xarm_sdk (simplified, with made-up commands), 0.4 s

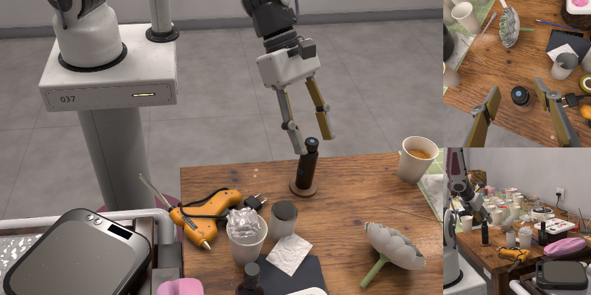R 386 460 141, 53 30 -79, 49 -87 -1, 60. Camera 952 226 677, -72 7 -69, 10 100 0
arm.set_servo_cartesian([385.6, 459.8, 141.2, -179.5, -37.4, 28.8])
arm.set_gripper_position(354)

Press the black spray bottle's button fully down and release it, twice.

arm.set_servo_cartesian([386.4, 460.8, 164.6, -179.4, -37.3, 28.8])
arm.set_gripper_position(118)
